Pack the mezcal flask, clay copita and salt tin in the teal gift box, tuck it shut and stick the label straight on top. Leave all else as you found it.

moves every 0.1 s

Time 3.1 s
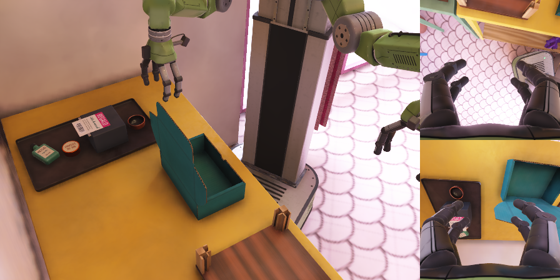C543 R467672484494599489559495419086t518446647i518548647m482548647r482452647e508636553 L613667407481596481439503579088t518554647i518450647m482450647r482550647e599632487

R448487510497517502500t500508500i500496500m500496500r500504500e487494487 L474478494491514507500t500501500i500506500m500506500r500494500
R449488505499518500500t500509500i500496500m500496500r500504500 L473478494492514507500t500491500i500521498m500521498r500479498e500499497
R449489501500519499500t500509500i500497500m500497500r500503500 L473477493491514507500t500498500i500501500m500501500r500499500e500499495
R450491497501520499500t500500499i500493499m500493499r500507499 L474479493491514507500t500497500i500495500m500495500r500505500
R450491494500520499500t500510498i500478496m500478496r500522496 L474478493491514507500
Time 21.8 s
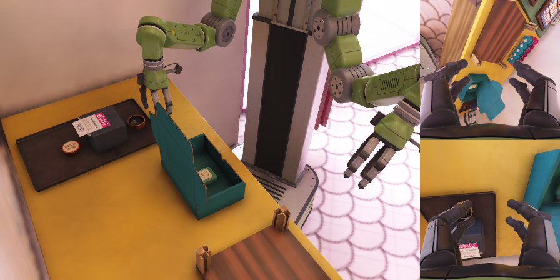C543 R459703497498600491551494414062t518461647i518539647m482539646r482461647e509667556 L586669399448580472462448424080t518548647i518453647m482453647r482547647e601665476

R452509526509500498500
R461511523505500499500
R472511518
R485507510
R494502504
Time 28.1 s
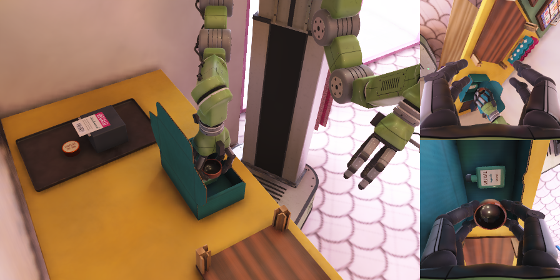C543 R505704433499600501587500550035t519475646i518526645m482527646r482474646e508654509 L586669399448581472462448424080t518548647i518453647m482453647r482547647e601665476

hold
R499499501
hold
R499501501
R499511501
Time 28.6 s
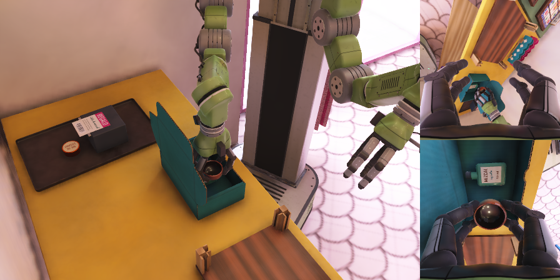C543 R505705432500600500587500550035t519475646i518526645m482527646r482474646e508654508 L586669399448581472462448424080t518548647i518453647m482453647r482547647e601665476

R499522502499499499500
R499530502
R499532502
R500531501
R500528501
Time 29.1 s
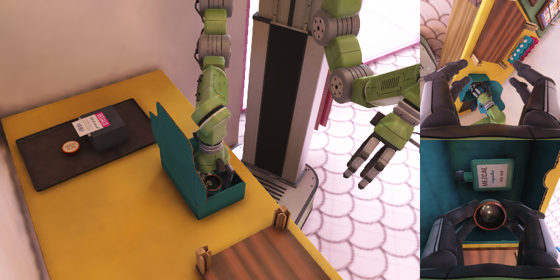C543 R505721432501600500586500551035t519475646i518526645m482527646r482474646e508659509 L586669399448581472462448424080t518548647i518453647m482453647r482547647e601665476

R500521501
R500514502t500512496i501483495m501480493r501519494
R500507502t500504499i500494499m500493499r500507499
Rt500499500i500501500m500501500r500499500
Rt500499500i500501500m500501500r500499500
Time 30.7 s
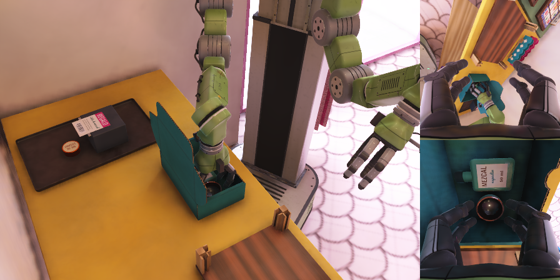C543 R505718432500600499586500550055t518465646i518536646m482536646r482465646e508660510 L586669399448581472462448424080t518548647i518453647m482453647r482547647e601665476

R498453507500501500500t500497500i500503500m500503500r500496500
R495461522501504500500t500491500i500509500m500509500r500491500
R491473537501508500500t500486500i500514500m500514500r500486500
R487486549501511500500t500486500i500515500m500515500r500486500
R485495554501511500500m500510500r500490500
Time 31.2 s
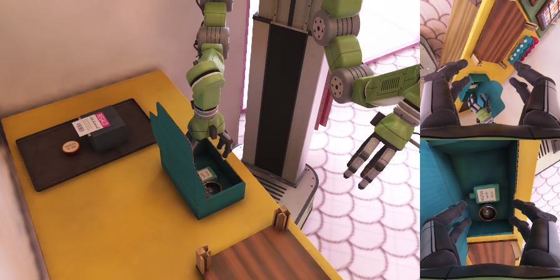C543 R501703448500600498592500540084t518450646i518550646m482550647r482450647e507659521 L586669399448580472462448424080t518548647i518453647m482453647r482547647e601665476

R486500557502511500500i500505500
R486501556502512500500
R484501555501513500500
R481501555501513500500
R478501552502514500500
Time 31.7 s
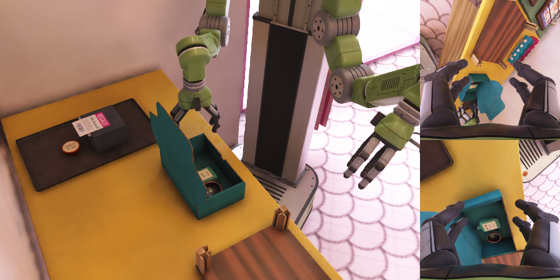C543 R492703477500600498598500519089t518447646i518553646m482553647r482447647e508664547 L586669399448580472462448424080t518548647i518453647m482453647r482547647e601665476

R475501548502515500500t500499500m500501500r500499500
R474500538501516500500t500494500i500506500m500506500r500493500
R475501530501518500500t500488501i500512501m500512500r500488500
R474501522501519500500t500487501i500516501m500516500r500484500
R473501516501520501500t500487501i500516500m500516500r500485500
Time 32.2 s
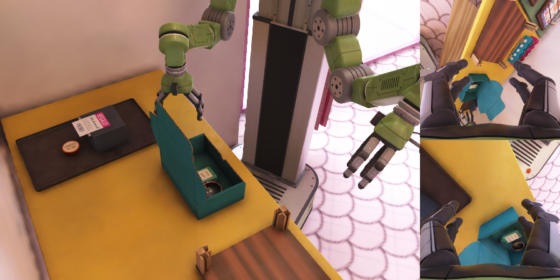C543 R479703493501600499599499487117t518434647i518567647m482567647r482433647e511664559 L586669399448580472462448424080t518548647i518453647m482453647r482547647e601665476

R471500510501520501500t500491500
R470500506501519500500t500494500
R469500503501519500500t500497499r500499500
R469499501500520501500
R469499501500520501500
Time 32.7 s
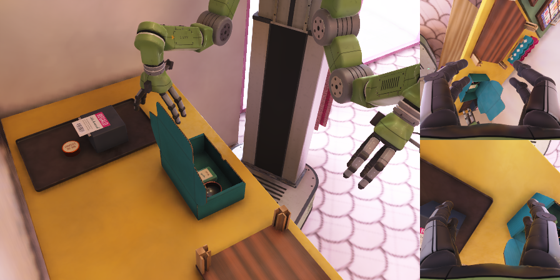C543 R463703494501600499588499453126t518426647i518574647m482574647r482426647e508665554 L586669399448581472462448424080t518548647i518453647m482453647r482547647e601665476

R469499500500519501500
R469500500500519500500
R468500500500520500500
R468499501500520501500
R468498500500519501500
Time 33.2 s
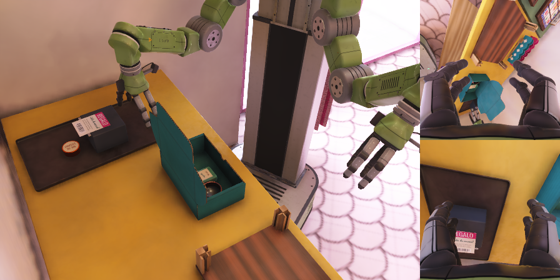C543 R446703494501600500566499425126t518426646i518574647m482574647r482426647e499665546 L586669399448581472462448424080t518548647i518453647m482453647r482547647e601665476

R465495500500516501500
R460492500500513501500
R454487500500508501500
R451483500
R458484500
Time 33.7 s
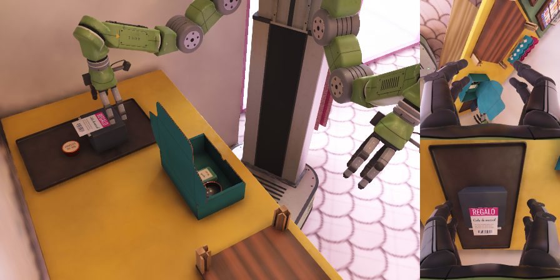C543 R423698493501600500553500415126t518426646i518574647m482574647r482426647e484661537 L586669399448581472462448424080t518548647i518453647m482453647r482547647e601665476

R469487500
R484492501
R495496501
hold
hold
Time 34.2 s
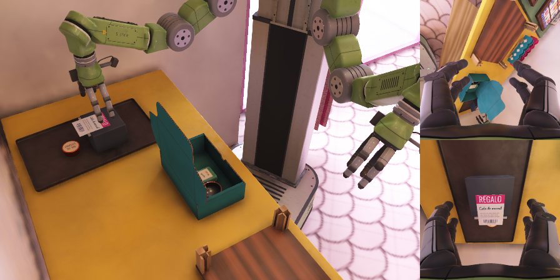C543 R417695493500600500553500415126t518426646i518574647m482574647r482426647e477657534 L586669399448581472462448424080t518548647i518453647m482453647r482547647e601665476

hold
Re501489501
Re501489501
R500499501
R501507501
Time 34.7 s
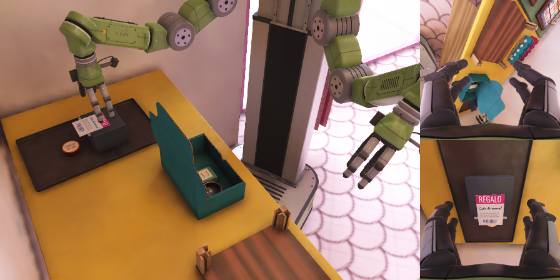C543 R417695493500600500554500416126t518426646i518574647m482574647r482426647e478657535 L586669399448581472461448424080t518548647i518453647m482453647r482547647e601665476

R501522501500501500500
R501532501
R501531500
R501526500
R501523501
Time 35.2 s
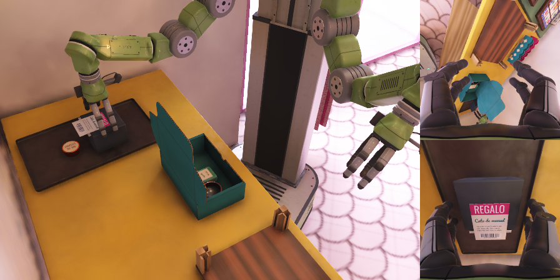C543 R417710493500600500553500415126t518426646i518574647m482574647r482426647e479664535 L586669399448581472461448424080t518548647i518453647m482453647r482547647e601665476

R500517501
hold
hold
hold
R501500501t500506500i500494500m500494500r500506500
Rt500512500i500488500m500488500r500511500
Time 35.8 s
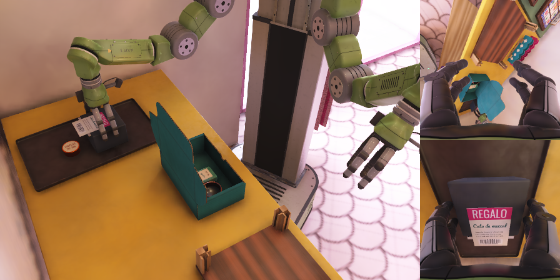C543 R417714493500600500553500415126t518427647i518573647m482573647r482428647e480666536 L586669399448581472462448424080t518548647i518453647m482453647r482547647e601665476

Rt500512500i500488500r500511500
Rt500502501i500497501m500498501r500503501
Rt500512504i500481505m500481505r500520505
R501498501t500525504i500461504m500461504r500539504
Rt500532503i500452501m500452501r500548501
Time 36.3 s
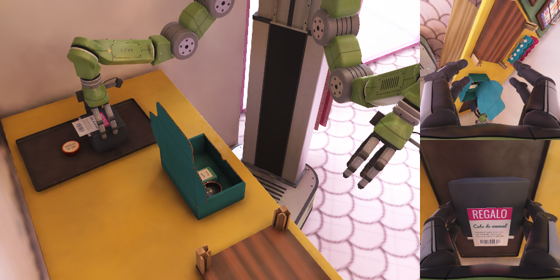C543 R417714493500600500553500415115t518434648i518565648m482565648r482435648e480666536 L586669399448581472462448424080t518548647i518453647m482453647r482547647e601665476

Rr500548500
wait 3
R501492501
R501485501500498500500
R501483501499491500500
R501483501499485501500
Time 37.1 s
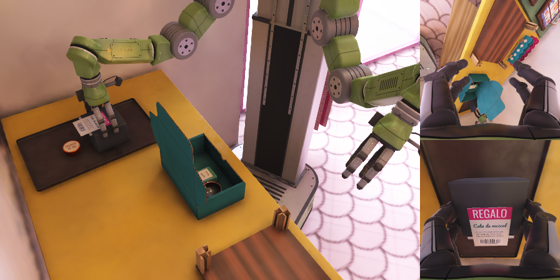C543 R418712493501600500557500418114t518435648i518565648m482565648r482435648e480665536 L585669399448581472461448424080t518548647i518453647m482453647r482547647e601665476

R503486502499482501500
R504482502500481501500
R503483502500480501500
R503487502500481500500
R504492503500481500500
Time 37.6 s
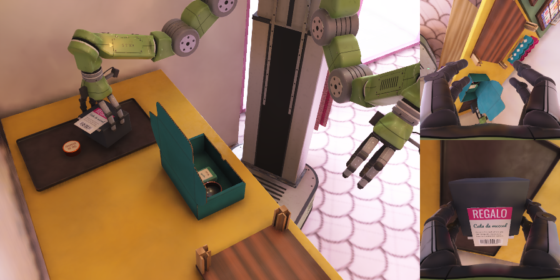C543 R419709495501600500582500443114t518435648i518565648m482565648r482435648e481663537 L585669399448581472461448424080t518548647i518453647m482453647r482547647e601665476

R503491502499481500500
R504490502500481500500
R505491503500481500500
R505491503500481501500
R504492503500481501500
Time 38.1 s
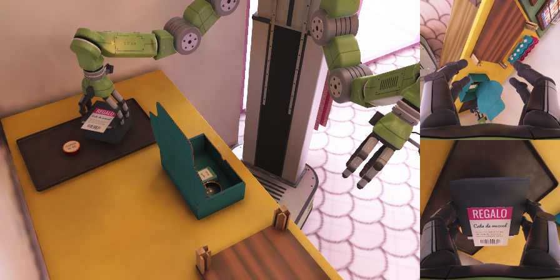C543 R421708496501600500597499475114t518435648i518565648m482565648r482435648e483662538 L585669399448581472461448424080t518548647i518453647m482453647r482547647e601665476

R504491502500481500500
R504493503500481500500
R504492503500481500500
R505493503500481500500
R505492502500481500500
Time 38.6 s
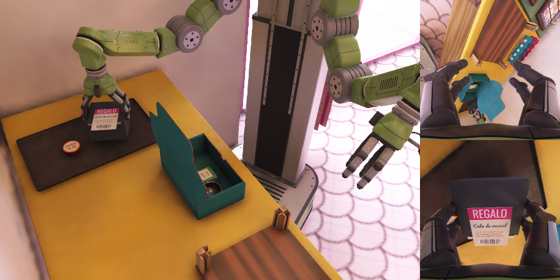C543 R422708497501600500599499510114t518435648i518565648m482565648r482435648e485661540 L585669399448581472461448424080t518548647i518453647m482453647r482547647e601665476

R504492503500481501500
R504492503500481501500
R505493503500481500500
R504492502500481500500
R504493503500481500500
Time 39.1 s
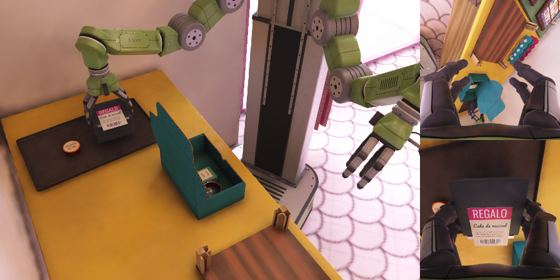C543 R424708498501600500590499545114t518435648i518565648m482565648r482435648e486660541 L585669399448581472461448424080t518548647i518453647m482453647r482547647e601665476

R504492503500481501500
R505493503500482500500
R505493502500482500500
R504493503500481501500
R505494503500481501500
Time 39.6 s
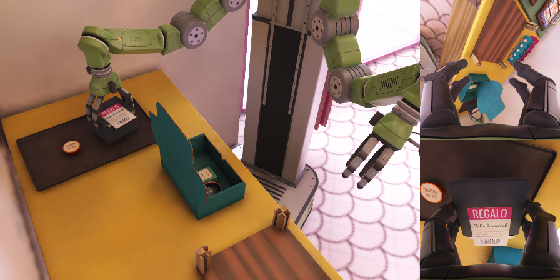C543 R425709499501600500569500573114t518435648i518565648m482565648r482435648e488659542 L585669399448581472461448424080t518548647i518453647m482453647r482547647e601665476

R504493503500481500500
R505493503500481500500
R504493503500481501500
R504493503500481501500
R504493503500481500500
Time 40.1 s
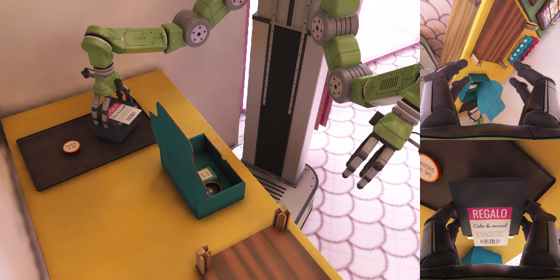C543 R427709500500600500539500592114t518435648i518565648m482565648r482435648e490658543 L585669399448581472461448424080t518548647i518453647m482453647r482547647e601665476

R505493503500482500500
R505495502500483500500
R503498502500488501500
R502502501500494501500
R502504501
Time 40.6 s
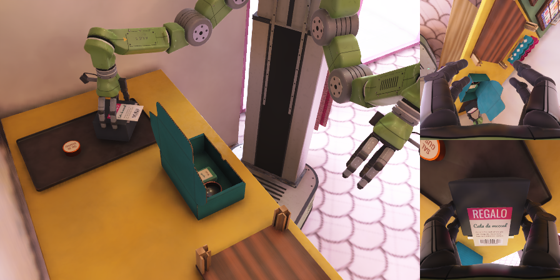C543 R428712501500600500514500599114t518435648i518565648m482565648r482435648e491659544 L585669399448581472461448424080t518548647i518453647m482453647r482547647e601665476

R502504500
R501499501
R501498501500500500500
hold
hold
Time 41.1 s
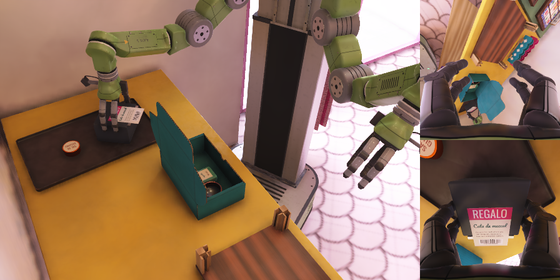C543 R428713501500600500514500599114t518435648i518565648m482565648r482435648e492659544 L586669399448581472462448424080t518548647i518453647m482453647r482547647e601665476

R500493501
hold
hold
hold
R501492501
hold
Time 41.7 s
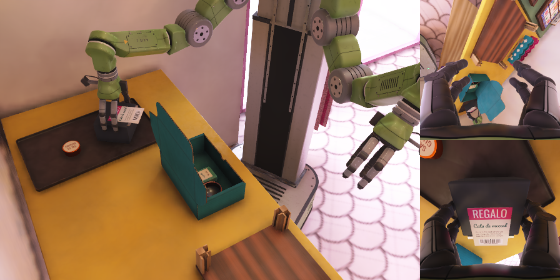C543 R428713501500600500514500599114t518435648i518565648m482565648r482435648e492659544 L585669399448581472461448424080t518548647i518453647m482453647r482547647e601665476

hold
hold
R502492501
hold
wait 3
R501499501t500517502i500474503m500474503r500526503
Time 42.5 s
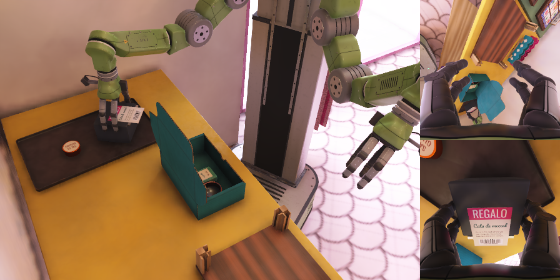C543 R428713501500600500514500599114t518435648i518565648m482565648r482435648e492659544 L585669399448581472461448424080t518548647i518453647m482453647r482547647e601665476

Rt500502501i500498501m500498501r500502501
Rt500499500i500501500m500501500r500499500
Rt500499500i500501500m500501500r500499500
Rt500499500i500501500m500501500r500499500
Rt500498500i500501501m500501501r500498501
Rt500493499i500504500m500503500r500496500
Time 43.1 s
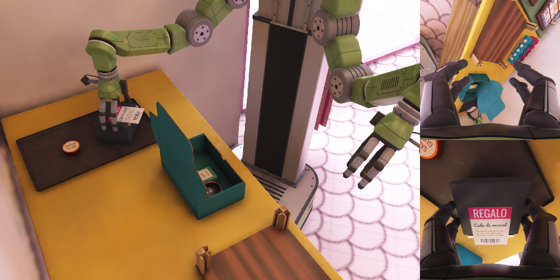C543 R428713501500600500514500599121t518432648i518568648m482569648r482432648e492659544 L586669399448581472462448424080t518548647i518453647m482453647r482547647e601665476

Rt500494499i500504499m500504499r500496499
R501500501i500504499m500504499r500496499
Rm500503499r500497499
R500494501
R500483500
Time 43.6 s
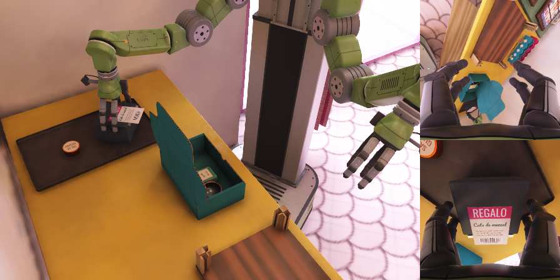C543 R428712501500600500514500599126t518426646i518574647m482573647r482427647e491659544 L586669399448581472461448424080t518548647i518453647m482453647r482547647e601665476

R499474500500501500500t501506500i500495500m500496500r500504500
R497469498500504500500t501512500i500490500m500490500r500510500
R495473497500510499500t500512500i500489500m500489500r500511500
R491485494500515499500t500510500i500490499m500490499r500510499
R488495493500518500500t500506500i500490499m500490499r500510499
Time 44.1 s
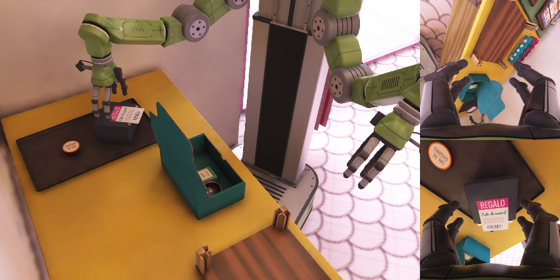C543 R426700499500600500527500596106t518439647i518561647m482561647r482439647e488654542 L586669399448580472462448424080t518548647i518453647m482453647r482547647e601665476

R488499492500519500500t500505500i500490500m500490500r500510500
R489498493500519500500t500505500i500488500m500488500r500512500
R489498493500519500500t500506500i500488500m500488500r500512500
R489498493500519500500t500507500i500489500m500489500r500511500
R488498493500519500500t500508500i500489500m500489500r500511500
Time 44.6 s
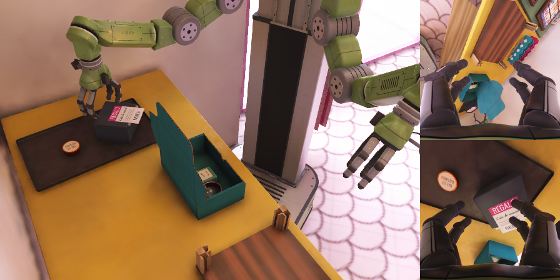C543 R420700495501600500558499581080t519448647i518544647m482544647r482455647e481654537 L586669399448581472462448424080t518548647i518453647m482453647r482547647e601665476

R488498493500519501500t500508500i500495500m500495500r500505500
R488498492500519501500t500509500i500495500m500495500r500505500
R489498492499519500500t500509500i500498500m500498500
R489498493499519500500t500501499i500493499m500493499r500507499
R489499493500519500500t500508499i500483497m500483497r500517497
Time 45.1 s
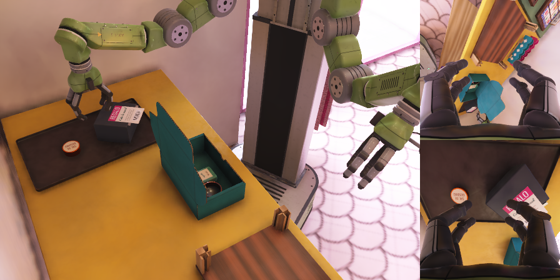C543 R413699491501600500583500556060t519461647i518537647m482537647r482464647e475653533 L586669399448581472462448424080t518548647i518453647m482453647r482547647e601665476

R489498493500519501500t500502500i500498500m500498500r500501500
R489498493500519501500i500505501m500505501r500495501
R489498492500519500500
R488498492500519500500
R488498493499519501500r500498500
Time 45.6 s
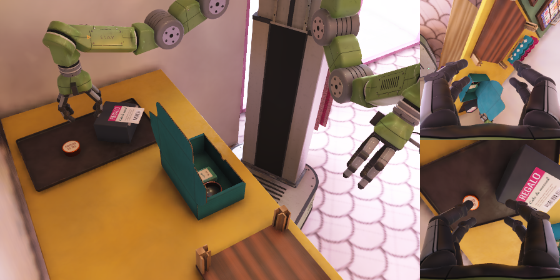C543 R407698486501600500597499524057t519463647i518536647m482536647r482464647e469652529 L586669399448581472462448424080t518548647i518453647m482453647r482547647e601665476

R488501493499519501500i500501500
R487504491500519500500
R484509489500519500500
R481516487500519501500
R482520488499518501500
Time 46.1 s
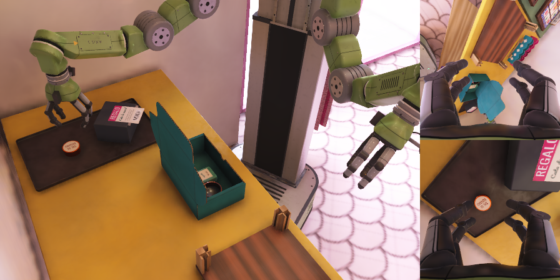C543 R399703480501600501599499489058t519463647i518537647m482536647r482463647e461650523 L586669399448581472462448424080t518548647i518453647m482453647r482547647e601665476

R485518490499514501500
R490512494499509501500
R496505497499504501500
hold
R501499501
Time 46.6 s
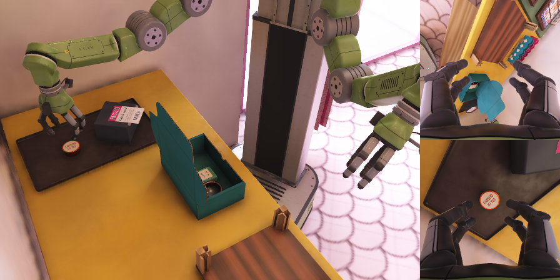C543 R394708477500600500597500474058t519463647i518537647m482536647r482463647e458649521 L586669399448581472461448424080t518548647i518453647m482453647r482547647e601665476

R501499501500500500500
R500499501
hold
R500506501
R501518502
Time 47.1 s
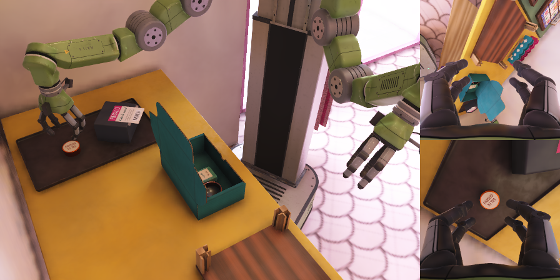C543 R394709477500600500597500474058t519463647i518537647m482536647r482463647e457649521 L586669399448581472461448424080t518548647i518453647m482453647r482547647e601665476

R501527502
R500530502500500501500
R500529501
R501526501
R501518500
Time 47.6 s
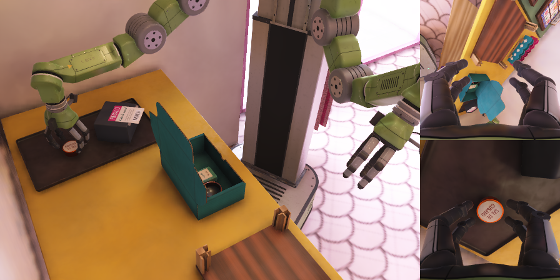C543 R394724477500600500597500474058t519463647i518537647m482536647r482463647e457651520 L586669399448581472462448424080t518548647i518453647m482453647r482547647e601665476

R501509501
hold
hold
Rt500505500i500495500m500495500r500505500
Rt500511500i500489500m500489500r500511500
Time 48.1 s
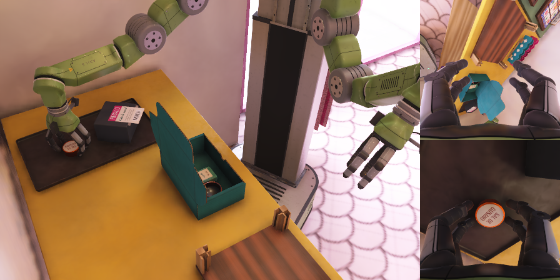C543 R394727477500600500597500474056t519464647i518536647m482536647r482464647e457651521 L586669399448581472462448424080t518548647i518453647m482453647r482547647e601665476

Rt500509500i500492500m500492500r500508500
Rt500505499i500492499m500492499r500508499
Rt500511497i500483495m500483495r500517495
Rt500517494i500475491m500474491r500525491
Rt500518494i500475491m500475491r500526491
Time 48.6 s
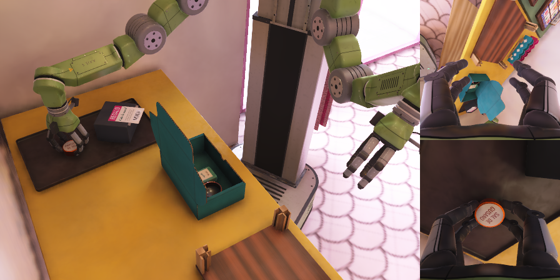C543 R394727477500600500597500474036t519474646i518525646m482525646r482473646e457651521 L586669399448581472461448424080t518548647i518453647m482453647r482547647e601665476

hold
Rt499516495i500477492m500477492r500524492
Rt499515495
Rr500523492
hold
Ri500478492m500478492
R501498501
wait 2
R501499501
hold
R501497501
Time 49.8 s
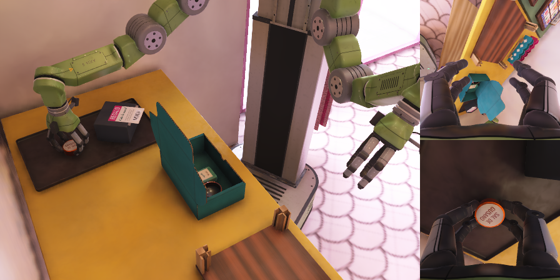C543 R394726477500600500597500474035t519474646i518525646m482525646r482474646e457651521 L586669399448581472461448424080t518548647i518453647m482453647r482547647e601665476

R501485501
R501471501
R503459501
R507453501500499500500
R521459503499496500500
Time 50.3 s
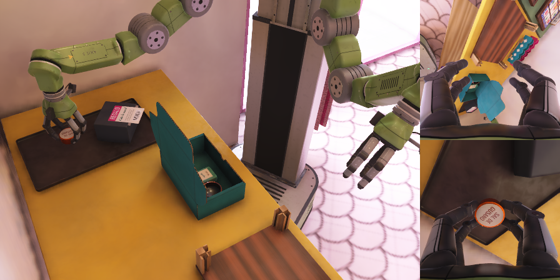C543 R395711478499600500597501475035t519474646i518525646m482525646r482474646e459651522 L586669399448581472461448424080t518548647i518453647m482453647r482547647e601665476

R537470505499492501500
R550484508498490502500
R555493508498489502500
R557500508498489501500
R557501508498489501500
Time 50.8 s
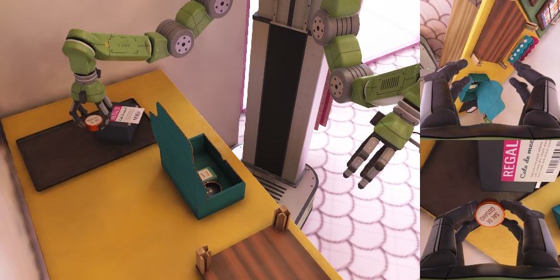C543 R419703481495600495599505491035t519474646i518525646m482525646r482474646e479662531 L586669399448581472462448424080t518548647i518453647m482453647r482547647e601665476

R556501508497489501500
R556501508497489502500
R557501508498489502500
R558501509498489501500
R557501509497489501500
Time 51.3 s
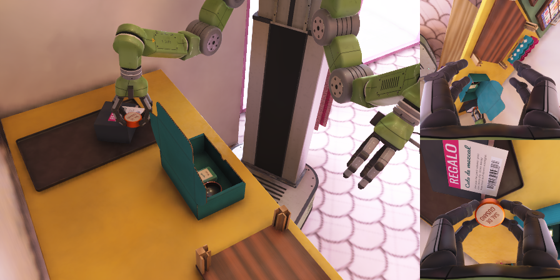C543 R448703484492599488599510510035t519474646i518525646m482525646r482474646e501669546 L586669399448581472461448424080t518548647i518453647m482453647r482547647e601665476

R557501507497489502500
R556501501497489502500
R554501493498488501500
R548501479503487499500
R540501465508486496500
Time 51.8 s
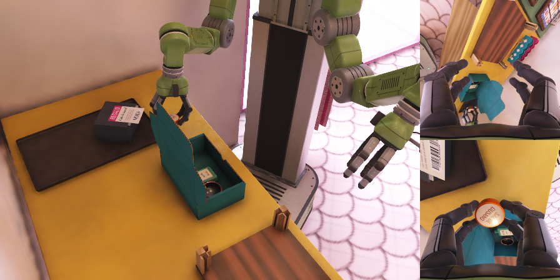C543 R476703482491598484595513530035t519474646i518525646m482525646r482474646e510670557 L586669399448580472462448424080t518548647i518453647m482453647r482547647e601665476

R532501455510486495500
R526501451510488495500
R520500457508490496500
R515499468505492497500
R509499484502495498500
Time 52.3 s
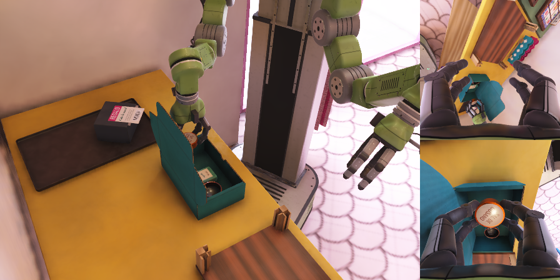C543 R489704460499600500587501549035t519474646i518525646m482525646r482474646e505664533 L586669399448581472461448424080t518548647i518453647m482453647r482547647e601665476

hold
R500499501
hold
hold
hold
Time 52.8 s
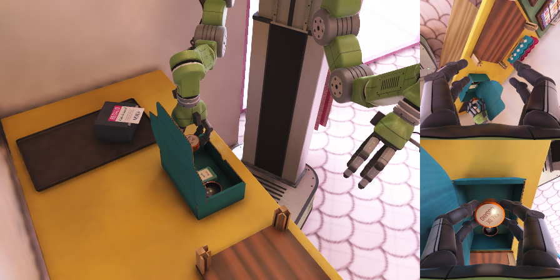C543 R490704459500600500586500551035t519474646i518525646m482525646r482474646e504664531 L586669399448581472462448424080t518548647i518453647m482453647r482547647e601665476

hold
R499500501
hold
hold
hold
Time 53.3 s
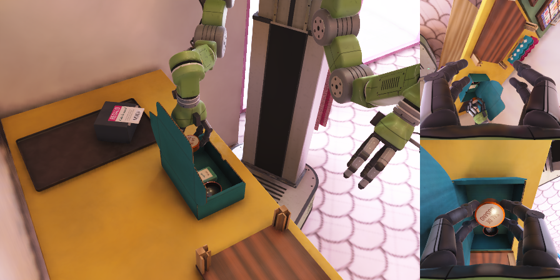C543 R490704459500600500586500551035t519474646i518525646m482525646r482474646e504664531 L586669399448581472462448424080t518548647i518453647m482453647r482547647e601665476

R500511501
R500524501500501500500
R499532501
R499533501
R499532502
